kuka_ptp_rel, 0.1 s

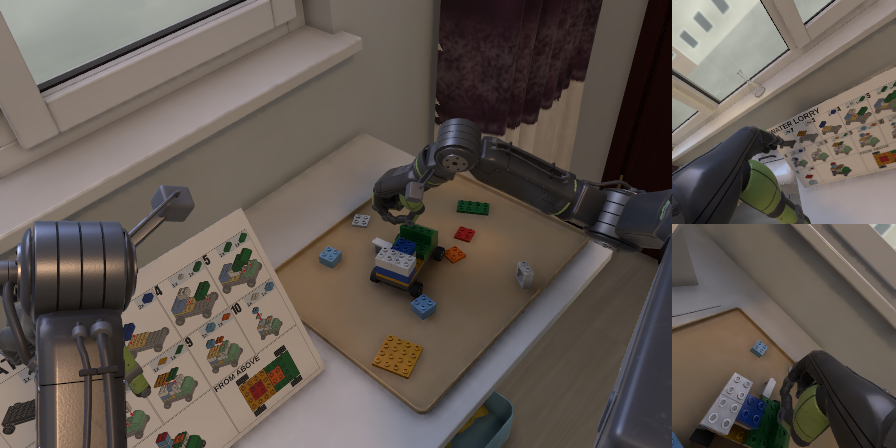R joints 26 39 -13 110 34 -88 24, 508 -305 97, -1 1 -100, 100 -4 -1, 0, tips 14 40 105, 20 49 107, 7 45 62, -10 43 55, -22 42 51. L joints 95 48 -59 97 70 -98 42, 532 248 366, 0 0 -100, -100 0 0, 96, tips 15 12 123, 21 -106 124, 4 -106 125, -13 -107 122, -28 -104 102. Torso joints 372. Base. Camera 116 385 835, 45 -59 -67, -84 -53 -9

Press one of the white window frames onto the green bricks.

R: PTP_REL {A1 0.61, A2 0.37, A3 -0.12, A4 -1.37, A5 2.26, A6 1.38, A7 -3.18}
R: GRIP(0.2)
R: SET_thumb({thumb_x -0.9, thumb_y -12.8, thumb_z 3.0})
R: SET_index({index_x -2.9, index_y 13.1, index_z 4.0})
R: SET_middle({middle_x 0.0, middle_y -2.0, middle_z 5.6})
R: SET_ring({ring_x 0.0, ring_y 0.0, ring_z 1.2})
R: SET_little({little_x 0.6, little_y -2.6, little_z 6.0})
